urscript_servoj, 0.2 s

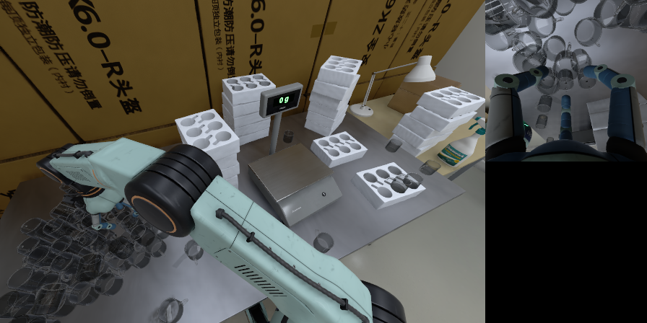R joints -44 48 57 -7 69 91, 455 446 947, -1 -1 -100, 71 -71 0, 62, tips 0 -39 146, 34 19 146, -34 20 146. Torso joints 257. Base. Head -22 47. Camera 48 180 1505, 63 -26 -73, -38 -93 0
servoj([-0.7643, 0.8337, 0.9983, -0.1136, 1.2098, 1.5870])
rq_move(143)
set_thumb([0.000, -0.039, 0.146])
set_index([0.034, 0.019, 0.146])
set_middle([-0.034, 0.020, 0.146])
set_torso([0.257])
set_base([0.000, 0.000, 0.0000])
set_head([-0.3867, 0.8198])

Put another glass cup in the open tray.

servoj([-0.7592, 0.8574, 1.0316, -0.1158, 1.1513, 1.5891])
set_index([0.033, 0.019, 0.146])
set_middle([-0.033, 0.019, 0.146])
set_base([0.000, 0.000, -0.0001])
